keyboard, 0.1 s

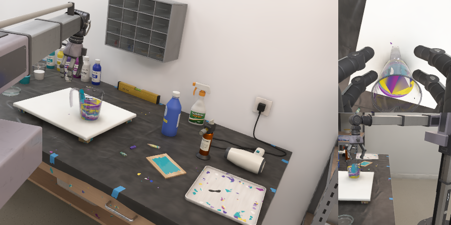R -366 460 1345, -11 99 2, 17 0 99, 50, tips 18 -33 146, 18 33 147, -18 33 147, -18 -32 147. Camera 691, 6 39 92, 99 -16 0

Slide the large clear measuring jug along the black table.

> a1
